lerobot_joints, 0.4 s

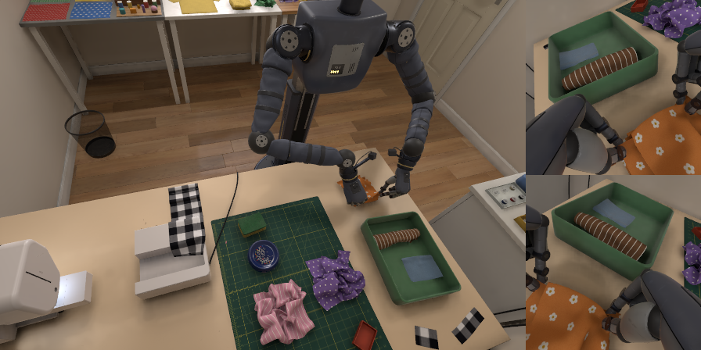R joints 42 25 -76 98 21 -60 80, 486 17 785, -11 32 -94, 99 6 -10, 0, tips 15 41 125, 16 56 126, 7 45 62, -10 43 56, -22 41 51. L joints 23 42 -49 104 36 -52 48, 490 140 785, -12 -32 -94, -99 12 9, 0, tips 15 -35 125, 17 -48 125, 6 -45 62, -10 -43 56, -22 -42 51. Torso joints 729. Base. Camera 874 -573 1677, -54 23 -81, 28 96 8
{"right_j1.pos": 41.8, "right_j2.pos": 25.4, "right_j3.pos": -76.3, "right_j4.pos": 98.4, "right_j5.pos": 21.1, "right_j6.pos": -60.0, "right_j7.pos": 80.3, "right_grip.pos": 0, "right_thumb_x.pos": 15.4, "right_thumb_y.pos": 40.7, "right_thumb_z.pos": 125.2, "right_index_x.pos": 16.1, "right_index_y.pos": 55.7, "right_index_z.pos": 126.0, "right_middle_x.pos": 6.7, "right_middle_y.pos": 45.0, "right_middle_z.pos": 62.5, "right_ring_x.pos": -10.0, "right_ring_y.pos": 43.0, "right_ring_z.pos": 55.8, "right_little_x.pos": -21.7, "right_little_y.pos": 41.5, "right_little_z.pos": 50.9, "left_j1.pos": 22.7, "left_j2.pos": 42.1, "left_j3.pos": -48.6, "left_j4.pos": 103.8, "left_j5.pos": 35.8, "left_j6.pos": -52.1, "left_j7.pos": 48.0, "left_grip.pos": 0, "left_thumb_x.pos": 15.5, "left_thumb_y.pos": -35.5, "left_thumb_z.pos": 125.0, "left_index_x.pos": 17.2, "left_index_y.pos": -48.1, "left_index_z.pos": 124.6, "left_middle_x.pos": 6.4, "left_middle_y.pos": -45.0, "left_middle_z.pos": 62.4, "left_ring_x.pos": -10.4, "left_ring_y.pos": -43.3, "left_ring_z.pos": 56.0, "left_little_x.pos": -21.8, "left_little_y.pos": -41.8, "left_little_z.pos": 51.0, "t1.pos": 728.9, "forward.pos": 0.0, "left.pos": 0.0, "turn_left.pos": 0.0}

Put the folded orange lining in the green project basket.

{"right_j1.pos": 40.0, "right_j2.pos": 25.9, "right_j3.pos": -76.6, "right_j4.pos": 100.5, "right_j5.pos": 16.6, "right_j6.pos": -60.2, "right_j7.pos": 82.2, "right_grip.pos": 0, "right_thumb_x.pos": 15.9, "right_thumb_y.pos": 53.6, "right_thumb_z.pos": 120.9, "right_index_x.pos": 18.3, "right_index_y.pos": 43.2, "right_index_z.pos": 121.8, "right_middle_x.pos": 6.6, "right_middle_y.pos": 45.0, "right_middle_z.pos": 62.4, "right_ring_x.pos": -10.1, "right_ring_y.pos": 43.3, "right_ring_z.pos": 55.6, "right_little_x.pos": -21.0, "right_little_y.pos": 40.8, "right_little_z.pos": 51.5, "left_j1.pos": 19.8, "left_j2.pos": 43.0, "left_j3.pos": -48.0, "left_j4.pos": 106.0, "left_j5.pos": 32.0, "left_j6.pos": -50.0, "left_j7.pos": 49.7, "left_grip.pos": 0, "left_thumb_x.pos": 16.3, "left_thumb_y.pos": -49.6, "left_thumb_z.pos": 120.7, "left_index_x.pos": 18.7, "left_index_y.pos": -36.4, "left_index_z.pos": 119.9, "left_middle_x.pos": 6.4, "left_middle_y.pos": -45.0, "left_middle_z.pos": 62.3, "left_ring_x.pos": -10.6, "left_ring_y.pos": -43.6, "left_ring_z.pos": 55.8, "left_little_x.pos": -21.9, "left_little_y.pos": -41.6, "left_little_z.pos": 51.6, "t1.pos": 728.9, "forward.pos": 0.0, "left.pos": 0.0, "turn_left.pos": 0.0}
